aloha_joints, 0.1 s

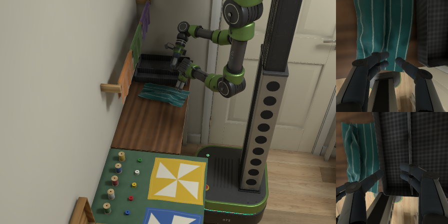R joints 26 -11 95 51 -94 59, 413 -247 97, 27 16 -95, 0 -99 -17, 35, tips 0 -27 145, 12 25 146, -12 25 146. L joints -46 -5 84 37 -48 102, 353 -114 57, 24 -10 -96, -20 -98 5, 13, tips 0 16 146, 12 -15 147, -12 -14 147. Torso joints 784. Base. Camera 181 1669 1506, 10 -73 -68, -99 -13 0
[-0.808, -0.086, 1.473, 0.645, -0.836, 1.781, 0.11, 0.000, 0.016, 0.146, 0.012, -0.015, 0.147, -0.012, -0.014, 0.147, 0.451, -0.195, 1.662, 0.886, -1.648, 1.023, 0.28, 0.000, -0.027, 0.145, 0.012, 0.025, 0.146, -0.012, 0.025, 0.146, 0.784, 0.000, 0.000, 0.000]

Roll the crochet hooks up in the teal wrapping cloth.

[-0.792, -0.074, 1.463, 0.648, -0.857, 1.776, 0.22, 0.000, 0.026, 0.146, 0.012, -0.025, 0.147, -0.012, -0.024, 0.147, 0.450, -0.195, 1.662, 0.886, -1.648, 1.023, 0.28, 0.000, -0.027, 0.145, 0.012, 0.026, 0.146, -0.012, 0.026, 0.146, 0.784, 0.000, 0.000, 0.000]
